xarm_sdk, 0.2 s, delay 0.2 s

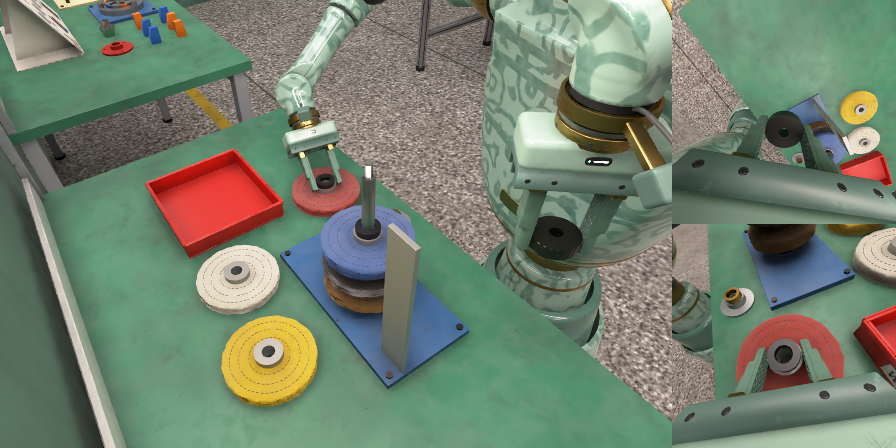R 384 -295 35, -2 74 -67, 100 3 0, 45. L 341 235 346, -1 0 -100, 85 -52 -1, 45. Base. Camera 642 450 675, -25 -67 -70, -92 38 -4
right.set_servo_cartesian([383.9, -295.4, 35.4, 179.8, -47.6, 91.8])
right.set_gripper_position(349)
left.set_servo_cartesian([341.4, 234.6, 346.3, -179.5, 0.3, 58.5])
left.set_gripper_position(349)
base.move(0.0, 0.0, 0.0)

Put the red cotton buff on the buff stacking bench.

right.set_servo_cartesian([383.3, -295.6, 33.1, 179.7, -47.1, 91.9])
right.set_gripper_position(511)
left.set_servo_cartesian([341.9, 234.2, 347.0, -179.4, 0.3, 58.5])
left.set_gripper_position(271)
base.move(0.0, 0.1, 0.0)
